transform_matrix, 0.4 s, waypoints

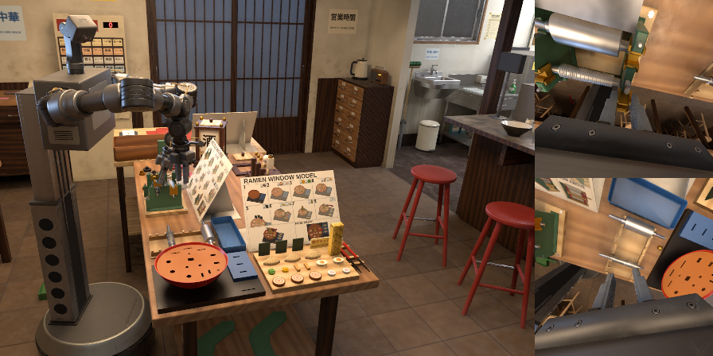R 499 -220 280, 0 -1 -100, 77 -64 1, 30. L 357 27 166, -32 -9 -94, 29 -96 0, 22. Base. Camera 772 -1791 941, 3 92 -38, 100 -2 4
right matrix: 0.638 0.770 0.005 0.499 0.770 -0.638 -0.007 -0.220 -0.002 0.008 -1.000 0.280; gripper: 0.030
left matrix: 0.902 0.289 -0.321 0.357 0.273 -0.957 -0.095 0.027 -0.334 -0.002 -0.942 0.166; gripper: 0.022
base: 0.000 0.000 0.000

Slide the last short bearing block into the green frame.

right matrix: 0.638 0.770 0.004 0.499 0.770 -0.638 -0.007 -0.219 -0.003 0.008 -1.000 0.280
left matrix: 0.902 0.288 -0.321 0.356 0.272 -0.958 -0.095 0.027 -0.334 -0.001 -0.942 0.156; gripper: 0.000
